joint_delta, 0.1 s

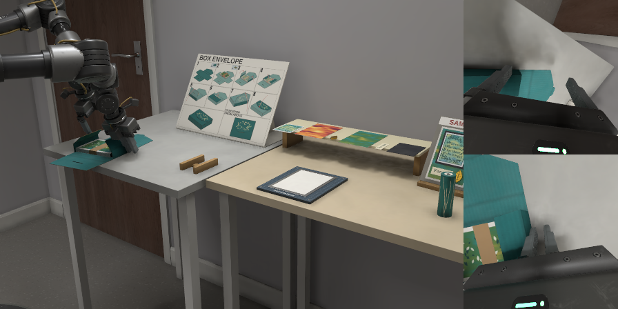R joints 90 3 -111 84 -52 -17 -49, 596 29 16, 36 23 -91, 61 -79 4, 15. L joints 106 16 -126 112 -74 -14 131, 534 231 64, 31 29 -90, 73 53 43, 110. Torso joints 684. Base. Camera 220 -1683 576, 37 87 -33, 91 -41 -3

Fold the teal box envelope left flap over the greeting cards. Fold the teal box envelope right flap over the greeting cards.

R499500500500501501499501 L497491503484501505496500 B500500500
